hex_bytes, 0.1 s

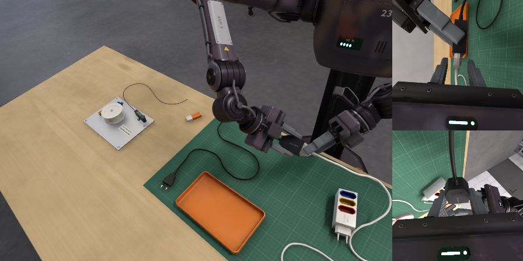R 170 577 430, 75 66 -10, 53 -50 68, 41. L 211 578 403, -84 47 -27, 38 86 33, 36. Base. Camera 1584, -11 74 66, 99 15 0

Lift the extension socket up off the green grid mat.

800800800800800800B667FF7FA803800800800FFE800800800
